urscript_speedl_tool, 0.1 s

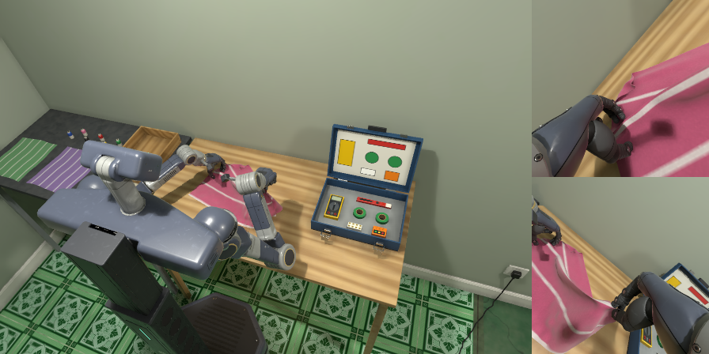R -113 1049 898, 5 99 13, 29 -14 95, 0, tips 15 35 124, 24 47 125, 7 48 125, -10 43 56, -22 42 51. L -354 1235 1169, 0 100 1, -63 1 -77, 43, tips 15 -18 124, 24 -75 125, 6 -75 125, -10 -40 66, -22 -39 60. Base. Camera 1250, -7 74 67, 99 10 0

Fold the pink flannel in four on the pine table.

speedl(in_tool([0.000, 0.000, 0.000, 0.00, 0.00, 0.00]), a=5) # right
rq_move(254) # right
set_thumb([0.000, 0.000, 0.000]) # right
set_index([0.000, 0.000, 0.000]) # right
set_middle([0.000, 0.000, 0.000]) # right
set_ring([0.000, 0.000, 0.000]) # right
set_little([0.000, 0.000, 0.000]) # right
speedl(in_tool([0.000, 0.000, 0.000, 0.00, 0.00, 0.00]), a=5) # left
rq_move(163) # left
set_thumb([0.000, -0.012, 0.000]) # left
set_index([0.000, 0.022, 0.000]) # left
set_middle([0.002, 0.015, 0.000]) # left
set_ring([0.000, 0.000, 0.000]) # left
set_little([0.000, 0.000, 0.000]) # left
set_base([0.000, 0.000, 0.00])
